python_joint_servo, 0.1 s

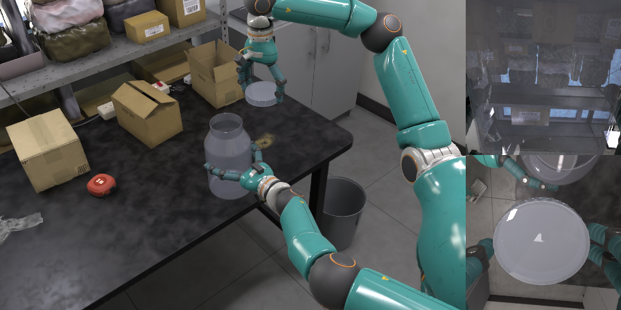R joints 35 132 9 76 -53 106 -130, 439 -485 281, -1 0 -100, 70 -72 -1, 87, tips 0 -56 146, 12 48 147, -12 49 147. L joints 132 -4 -101 61 -14 -40 36, 532 -429 117, 57 -82 -1, 82 57 0, 118, tips 0 70 146, 12 -65 147, -12 -65 147. Torso joints 278. Camera 529 439 872, 0 -76 -65, -100 5 -5
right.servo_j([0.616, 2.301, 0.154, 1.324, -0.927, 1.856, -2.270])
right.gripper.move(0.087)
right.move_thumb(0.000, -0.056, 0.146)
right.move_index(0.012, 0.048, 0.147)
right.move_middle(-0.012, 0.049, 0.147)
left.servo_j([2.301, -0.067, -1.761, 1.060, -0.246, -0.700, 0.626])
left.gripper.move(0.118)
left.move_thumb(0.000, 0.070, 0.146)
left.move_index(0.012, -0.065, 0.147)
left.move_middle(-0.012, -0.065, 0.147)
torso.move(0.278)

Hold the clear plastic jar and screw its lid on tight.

right.servo_j([0.369, 2.419, 0.254, 1.185, -0.815, 1.782, -2.396])
right.gripper.move(0.085)
right.move_thumb(0.000, -0.054, 0.146)
right.move_middle(-0.012, 0.048, 0.147)
left.servo_j([2.303, -0.067, -1.761, 1.061, -0.244, -0.700, 0.625])
left.gripper.move(0.103)
left.move_thumb(0.000, 0.054, 0.150)
left.move_index(0.012, -0.051, 0.150)
left.move_middle(-0.012, -0.051, 0.150)
torso.move(0.277)
